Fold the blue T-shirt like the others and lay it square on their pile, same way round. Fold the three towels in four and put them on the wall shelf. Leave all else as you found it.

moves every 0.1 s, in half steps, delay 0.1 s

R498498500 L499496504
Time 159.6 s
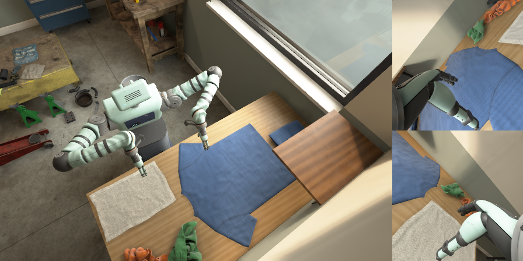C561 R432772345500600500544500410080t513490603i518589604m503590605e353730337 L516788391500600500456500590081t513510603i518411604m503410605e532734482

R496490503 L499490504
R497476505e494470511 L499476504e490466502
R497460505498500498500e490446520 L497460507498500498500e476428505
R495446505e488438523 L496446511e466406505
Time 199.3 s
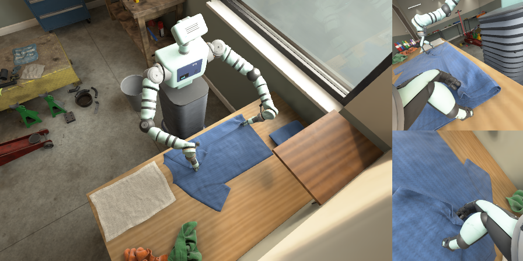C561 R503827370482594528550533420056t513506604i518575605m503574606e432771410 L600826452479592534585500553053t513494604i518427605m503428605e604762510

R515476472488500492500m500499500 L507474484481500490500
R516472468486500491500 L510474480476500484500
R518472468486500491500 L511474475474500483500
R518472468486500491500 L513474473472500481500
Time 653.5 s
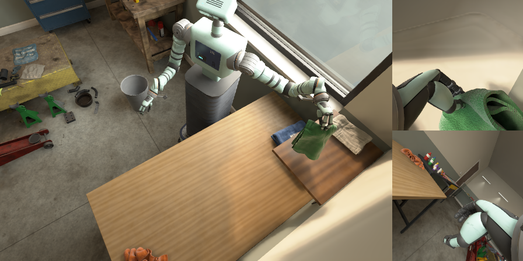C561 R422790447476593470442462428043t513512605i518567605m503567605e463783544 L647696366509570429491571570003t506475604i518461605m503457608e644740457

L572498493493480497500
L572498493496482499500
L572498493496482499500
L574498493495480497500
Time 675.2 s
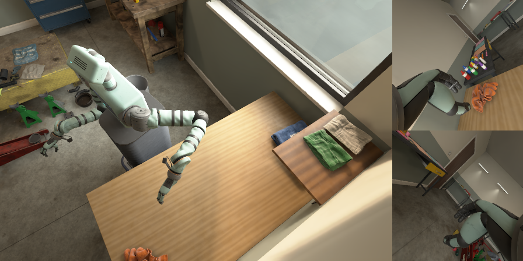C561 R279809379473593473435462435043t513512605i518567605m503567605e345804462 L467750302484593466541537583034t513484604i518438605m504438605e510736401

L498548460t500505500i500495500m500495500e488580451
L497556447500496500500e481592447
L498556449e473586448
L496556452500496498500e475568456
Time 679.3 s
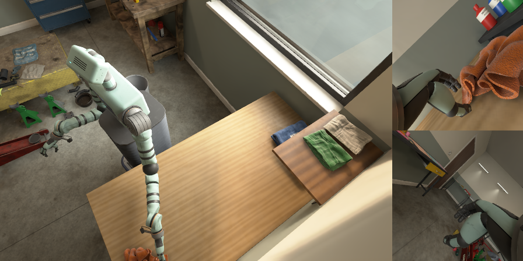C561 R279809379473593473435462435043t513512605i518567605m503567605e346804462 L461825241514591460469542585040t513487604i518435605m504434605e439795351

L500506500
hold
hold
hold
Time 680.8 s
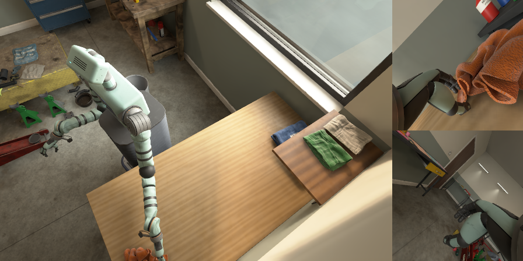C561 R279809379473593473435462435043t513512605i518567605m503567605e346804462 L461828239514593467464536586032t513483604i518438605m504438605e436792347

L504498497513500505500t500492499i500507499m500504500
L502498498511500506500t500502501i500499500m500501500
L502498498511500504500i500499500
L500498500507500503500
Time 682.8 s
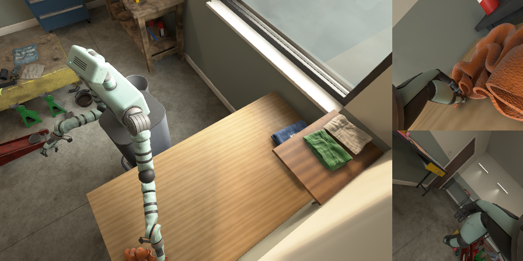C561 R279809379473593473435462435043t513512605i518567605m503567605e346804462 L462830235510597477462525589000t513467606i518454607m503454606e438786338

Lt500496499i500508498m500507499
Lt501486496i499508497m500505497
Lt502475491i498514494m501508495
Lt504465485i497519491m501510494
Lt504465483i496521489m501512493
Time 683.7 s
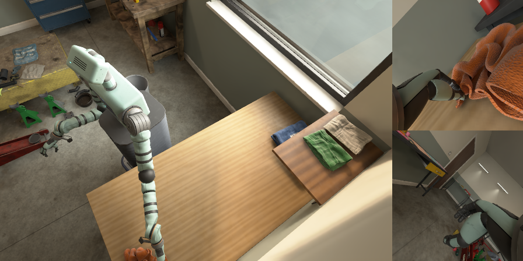C561 R279809379473593473435462435043t513512605i518567605m503567605e346804462 L462830235510597477462525589000t514463605i519456606m507457606e438786338

L500478508
L500474508498500498500
L499474506m498511494
L499476506498500500500
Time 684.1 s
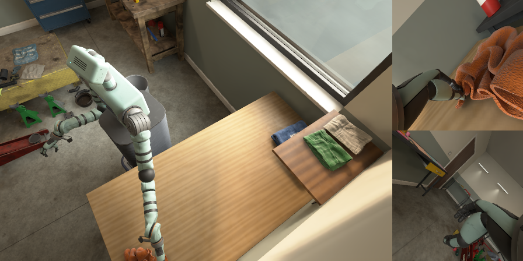C561 R279809379473593473435462435043t513512605i518567605m503567605e346804462 L462827236511596475463527589000t514463605i519456606m506457606e437787340

L500476508498500500500
L502476508498500498500
L502474508498500498500
L498468511496500499500
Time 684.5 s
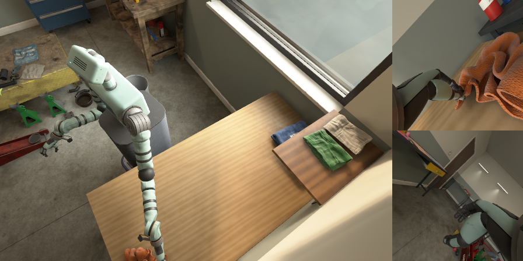C561 R279809379473593473435462435043t513512605i518567605m503567605e346804462 L463822237511596474463528588000t513462605i519456606m502460605e436788341

L497464513493502497500
L495458515493502497500
L495454517493502497500
L496452519493502497500
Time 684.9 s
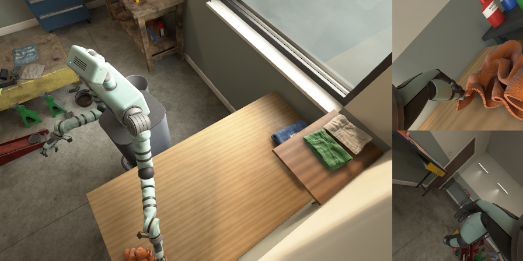C561 R279809379473593473435462435043t513512605i518567605m503567605e346804462 L462815239512595470464532588000t513462605i519456606m502460605e435790344

L493452518493502497500
L493454518493502497500
L495452517493502497500
L495452517493502497500
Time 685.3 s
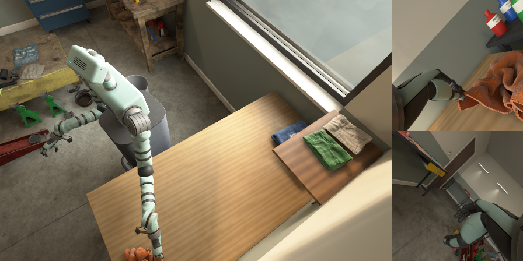C561 R279809379473593473435462435043t513512605i518567605m503567605e346804462 L461805242514593465466537586000t513462605i519456606m502460605e433793347

L493454518493502497500
L493454518493502497500
L495452517491502498500
L493452518491502498500
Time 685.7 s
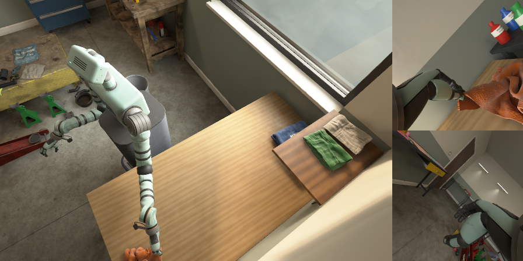C561 R279809379473593473435462435043t513512605i518567605m503567605e346804462 L460796246515591460468542585000t513462605i519456606m502460605e432794349

L493458518493502497500
L496472511
hold
hold
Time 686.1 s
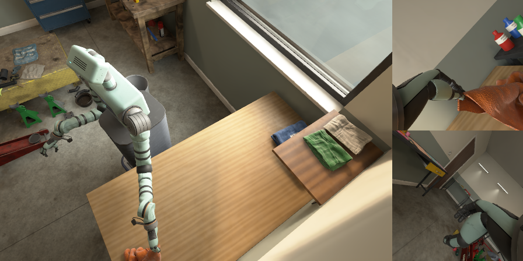C561 R279809379473593473435462435043t513512605i518567605m503567605e346804462 L458788248516588456470547583000t513462605i519456606m502460605e431794350

hold
L501496504
hold
R500492502495500497500 L494478509498502498500
R502484500490502492500e492500500 L484450520493502497500
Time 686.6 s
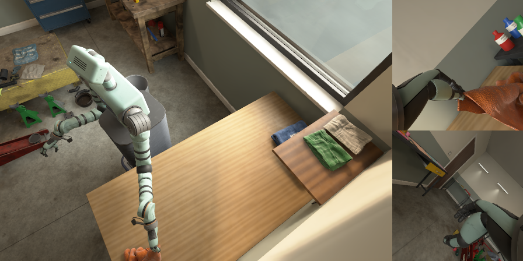C561 R279809379474593473434462435043t513512605i518567605m503567605e346804462 L458787248516588456470547583000t513462605i519456606m502460605e431794350

R504478497487502488500e488500500 L475434528491504498500
R503476495487502488500e487500499 L474430530491504498500
R505478495487502488500e489500498 L474430530491504498500
R505478495485502489500e490500500 L475430528491504498500
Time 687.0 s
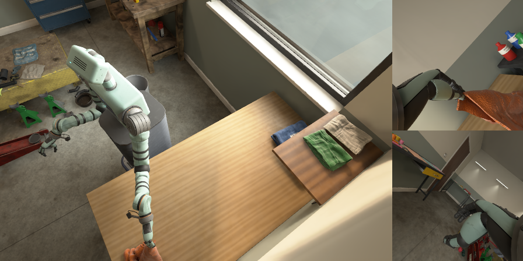C561 R280805378481592465430462439043t513512605i518567605m503567605e344804462 L453773254516585450473553581000t513462605i519456606m502460605e428794350

R504478497485502489500e490498502 L477430527491504498500
R504478497487502486500e488498500 L477432527491504496500
R505478497487502486500e488500500 L475430528491504496500
R505478497487502488500e490500500 L474430530491504498500
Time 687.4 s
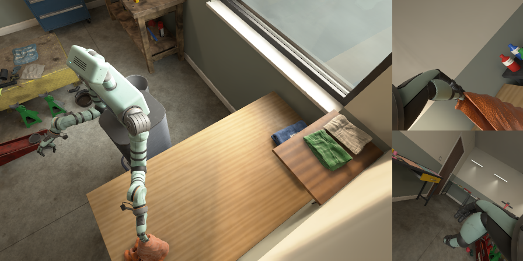C561 R281801376488589456426463444043t513512605i518567605m503567605e341804462 L448759259517581444477559578000t513462605i519456606m502460605e424792348

R503478495485502489500e490498500 L475430530491504498500
R503478495485502489500e490498502 L475432528491504498500
R504478497487502488500e490500502 L475432528491504498500
R505478497487502488500e490500502 L475432528491504498500
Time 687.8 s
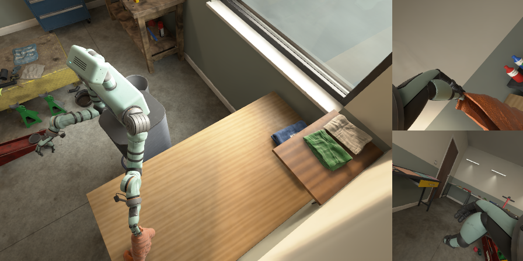C561 R282796374495585447422464449043t513512605i518567605m503567605e339803463 L442744265516577438480564574000t513462605i519456606m502460605e418788343

R504480497487502488500e490500502 L467436527490502500500
R504480497487502488500e488500502 L457442527491498506500
R504480497487502488500e488500502 L450444527492498510500
R504480497488502490500e490498502 L448446527491498508500
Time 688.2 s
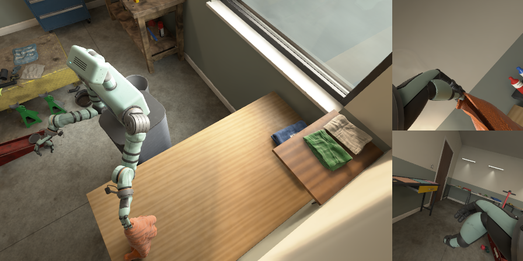C561 R283792373502579439418467454043t513512605i518567605m503567605e337803463 L434731270514573433479568570000t513462605i519456606m502460605e410783339

R504480497488502490500e491498504 L450446527491496508500
R505480497487502488500e490498502 L452446524492496510500
R505482497487502488500e490498502 L450448525494498509500
R505482495488502490500e490498502 L450448527493498507500
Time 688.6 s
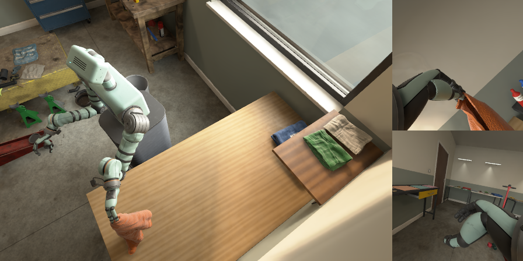C561 R284788371507573432414470459043t513512605i518567605m503567605e335803464 L423720275511570429472571565000t513462605i519456606m502460605e400776337

R503482495488502490500e490498502 L450446527491498508500e476472491
R504480497488502490500e490498502 L450446525492496510500e480472490
R505480497487502488500e490498502 L452448524492496510500e469468496
R505480497487502488500e492498502 L452448524492498510500e464466501
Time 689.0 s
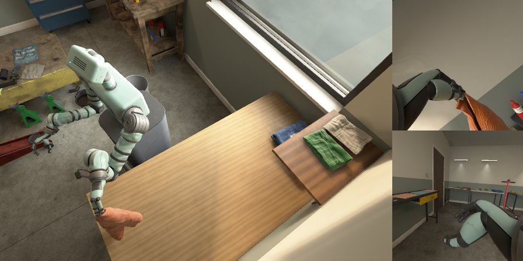C561 R285784370511566425411473463043t513512605i518567605m503567605e333803464 L412708281509567426466572561000t513462605i519456606m502460605e392768336

R505482497488502490500e492498500 L450448527492498510500e473466497
R505480497488502490500e492498500 L450446527491498508500e482466491
R505480497488502490500e492498500 L452448524491498508500e477466497
R505480495490502490500e492498500 L452450524492498510500t504470485e468464505
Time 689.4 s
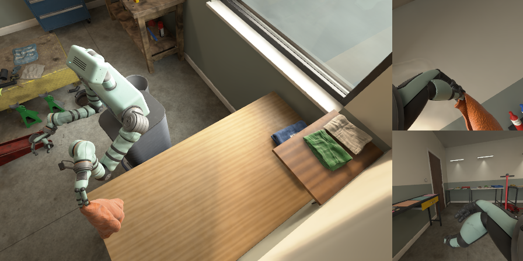C561 R286780368515557419409477467043t513512605i518567605m503567605e332803465 L400697286506562422460573556000t513462605i519456606m502460605e386761335

R505482495490502490500e492498500 L446456525492498510500m502507495e476470505
R504484497490500492500e492498502 L442466526493496507500e484480503
R504486499491500494500e491498504 L440474525493496507500e482486510
R505486497492502491500e491498504 L440476525491498508500e475488517
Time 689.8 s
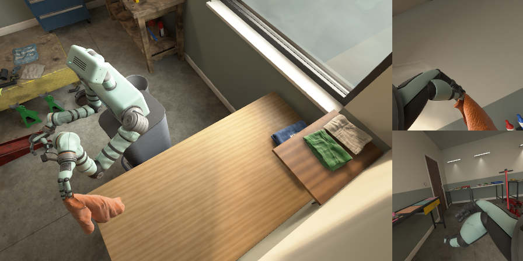C561 R287777367518550415407481469043t513512605i518567605m503567605e330802465 L388689291504559419454573551000t513461605i519456606m502460605e380754336

R505486497492502491500e490498502 L440476525491500508500i497522489e472486520
R504486497491502494500e492500502 L440476525493498507500e472484522
R504486497491502494500e492500502 L440476525494498509500e472482522
R505486497492500491500e492498502 L440476525494498509500
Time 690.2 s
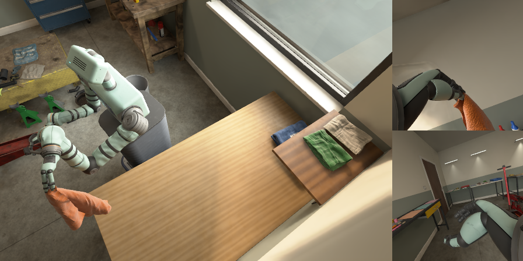C561 R288774366519543412405484472043t513512605i518567605m503567605e329802466 L374684296502554416449573546000t513461605i518456606m502460604e374750340

R506486499492500491500e492498502 L440476525493498507500
R506486499493502493500e492498502 L440476525491498508500
R505486497493502493500e492498500 L440476525491498508500
R503484495491500494500e492498500 L440476525493498507500
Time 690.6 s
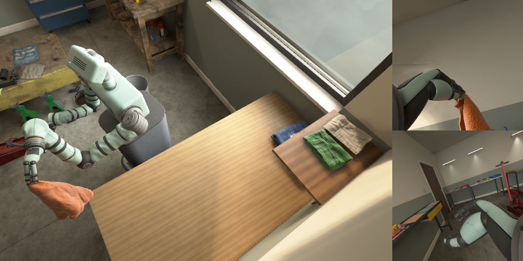C561 R288772365521537409404488473043t513512605i518567605m503567605e327802466 L360679301501550413443571541000t513461605i518456606m502460604e368746345

R504486497491500494500e494498499 L440476525494498509500
R505486497492502491500e494498499 L440476525494498509500
R505484497492502491500e494498499 L440476525493500507500e485466515
R505486497491502494500e494498499 L442476524491500508500e489462506
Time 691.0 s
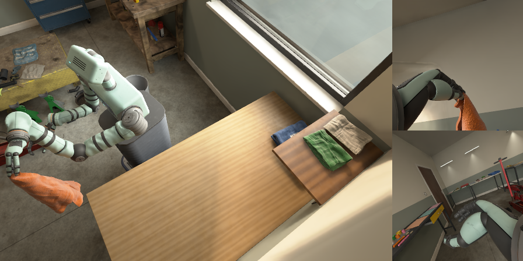C561 R289769364522529407404492475043t513512605i518567605m503567605e326801466 L346674307500546411438570536000t513461605i518456606m502460604e363739352

R507486494491502494500e494498499 L441476522491498508500e489458508
R507486494493502493500e493498497 L441476522493498507500e488452513
R505486497493500493500e495498497 L442476524494498509500e487450517
R505486497492500491500e495498497 L442476524494500509500e488446523
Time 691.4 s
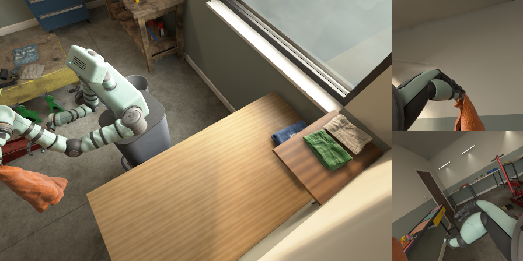C561 R290766362522522405403496477043t513512605i518567605m503567605e325801466 L332670312499541409433568531000t513461605i518455606m502460604e360730354

R505486497492502491500e495498497 L442476524493500507500e489440527
R505486497491502494500e495498497 L442474524493498507500e489432535
R505488497493500495500e497500496 L459480517495500507500e494446530
Re498498498 L485490507
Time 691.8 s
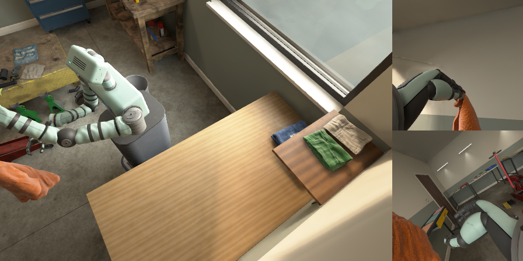C561 R290763361522514404403500478043t513512605i518567605m503567605e324801466 L318665317499536407429565526000t513461605i518455606m502460604e357716361

hold
hold
hold
hold
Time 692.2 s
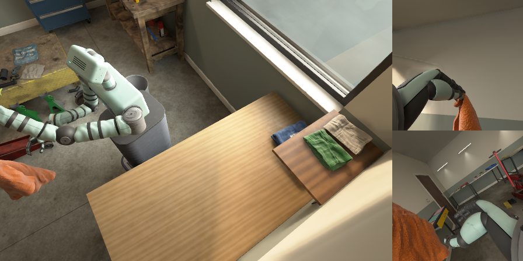C561 R290763361522514404403500477043t513512605i518567605m503567605e324800466 L317664317498536407428565527000t513461605i518455606m502460604e357713362

hold
L506498501
hold
hold
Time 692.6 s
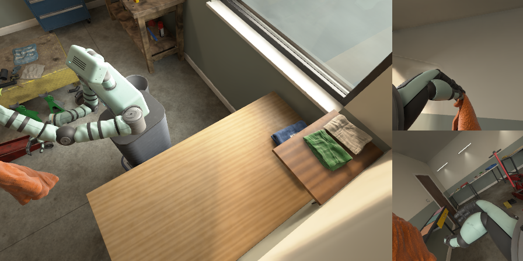C561 R290763361522514404403500477043t513512605i518567605m503567605e324801466 L317664317498536407428565527000t513461605i518455606m502460604e357714362

hold
hold
hold
hold
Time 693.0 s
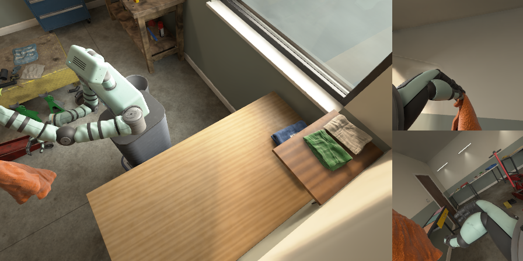C561 R290763361522514404403500477043t513512605i518567605m503567605e324801466 L317664317498536407428565527000t513461605i518455606m502460604e357714362

hold
hold
hold
hold
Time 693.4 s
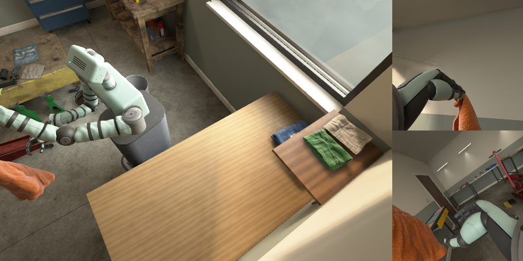C561 R290763361522514404403500477043t513512605i518567605m503567605e324801466 L317664317498536407428565527000t513461605i518455606m502460604e357714362

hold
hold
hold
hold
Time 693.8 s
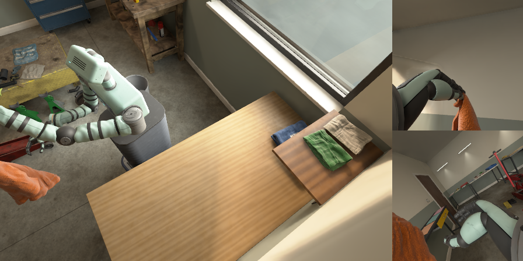C561 R290763361522514404403500477043t513512605i518567605m503567605e324801466 L317664317498536407428565527000t513461605i518455606m502460604e357714362

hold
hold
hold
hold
